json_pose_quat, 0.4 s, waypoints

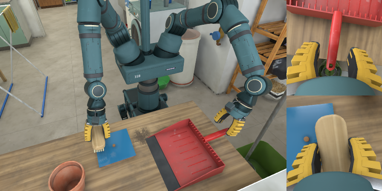R 526 -404 890, 37 -20 -91, 0 -98 21, 47. L 680 84 910, 0 -44 -90, -100 0 0, 49. Camera 1017 -360 1466, -73 24 -64, 34 94 -4
{"right": {"position": [0.526, -0.404, 0.890], "rotation": [0.103, 0.976, 0.018, 0.189], "gripper": 0.047}, "left": {"position": [0.680, 0.084, 0.910], "rotation": [0.159, 0.689, -0.689, 0.157], "gripper": 0.049}}

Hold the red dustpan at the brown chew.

{"right": {"gripper": 0.037}, "left": {"position": [0.680, 0.062, 0.863], "rotation": [0.159, 0.689, -0.689, 0.158], "gripper": 0.043}}
